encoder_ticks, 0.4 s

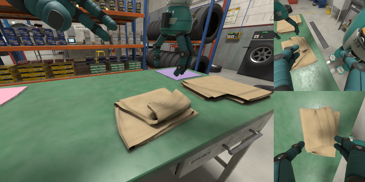R joints 87 78 -71 111 94 -83 -135, 454 -274 988, 9 1 -100, -99 -12 -9, 80, tips 0 -49 146, 12 48 146, -12 48 147. L joints 71 33 -33 102 -71 85 -131, 358 -55 1080, -37 -69 -62, -88 48 0, 110, tips 0 65 145, 12 -63 147, -12 -63 147. Torso joints 476. Base. Head -26 26. Camera 191 -40 1061, 81 -39 -43, -43 -90 0
3042,2937,1241,3307,3121,1103,517,80,0,-49,146,12,48,146,-12,48,147,2851,2428,1668,3211,1238,3014,557,110,0,65,145,12,-63,147,-12,-63,147,476,0,0,2048,1755,2341

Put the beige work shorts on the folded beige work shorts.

3029,2917,1229,3282,3135,1083,493,118,0,-68,146,12,68,147,-12,68,146,2850,2428,1668,3211,1238,3014,557,110,0,65,145,12,-63,147,-12,-63,147,476,0,0,2048,1754,2340
